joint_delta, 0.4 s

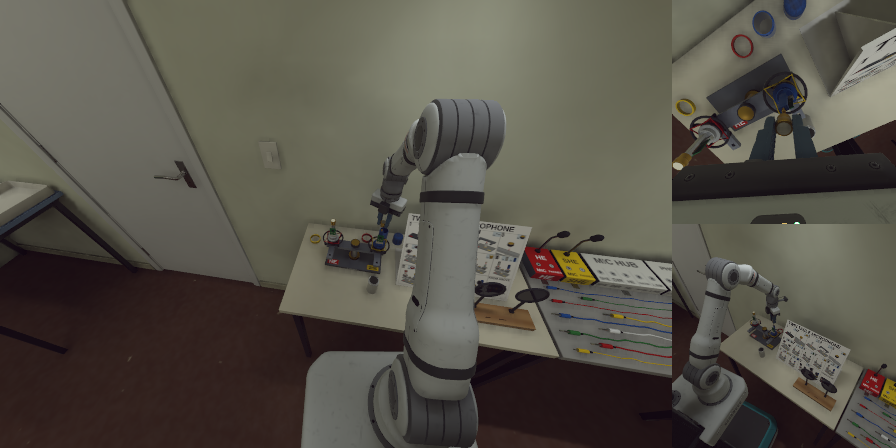R joints 3 34 101 2 47 30, 593 -21 242, -3 3 -100, -56 -83 0, 19. Torso joints 597. Base. Camera 4 150 849, 69 0 -72, 1 -100 0

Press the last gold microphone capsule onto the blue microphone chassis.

R500508504501488499491 B500500500
